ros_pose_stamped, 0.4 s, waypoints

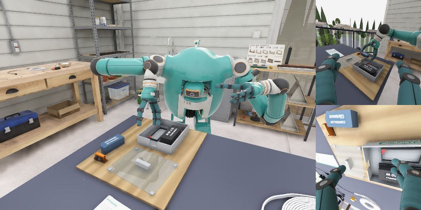R 475 -229 108, 43 1 -90, -80 45 -38, 108, tips 0 -63 147, 12 62 148, -12 62 148. L 413 86 231, 19 -98 -7, -98 -20 5, 126, tips 0 75 145, 12 -74 147, -12 -74 147. Camera 1139 -125 454, -92 -9 -37, -9 100 0
right_pose: {position: {x: 0.4746, y: -0.2293, z: 0.1079}, orientation: {x: -0.510, y: 0.831, z: -0.112, w: 0.192}}
right_gripper: {position: 0.1080}
right_thumb: {thumb_x: 0.0000, thumb_y: -0.0628, thumb_z: 0.1470}
right_index: {index_x: 0.0115, index_y: 0.0623, index_z: 0.1477}
right_middle: {middle_x: -0.0115, middle_y: 0.0623, middle_z: 0.1478}
left_pose: {position: {x: 0.4126, y: 0.0861, z: 0.2308}, orientation: {x: 0.577, y: -0.450, z: 0.515, w: 0.447}}
left_gripper: {position: 0.1261}
left_thumb: {thumb_x: 0.0000, thumb_y: 0.0752, thumb_z: 0.1454}
left_index: {index_x: 0.0115, index_y: -0.0741, index_z: 0.1465}
left_middle: {middle_x: -0.0115, middle_y: -0.0741, middle_z: 0.1465}

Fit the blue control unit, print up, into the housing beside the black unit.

right_pose: {position: {x: 0.5313, y: -0.3780, z: 0.0792}, orientation: {x: -0.477, y: 0.879, z: -0.003, w: 0.007}}
right_gripper: {position: 0.1155}
right_thumb: {thumb_x: 0.0000, thumb_y: -0.0668, thumb_z: 0.1460}
right_index: {index_x: 0.0115, index_y: 0.0663, index_z: 0.1467}
right_middle: {middle_x: -0.0115, middle_y: 0.0663, middle_z: 0.1468}
left_pose: {position: {x: 0.4129, y: 0.0861, z: 0.2306}, orientation: {x: 0.577, y: -0.450, z: 0.515, w: 0.447}}
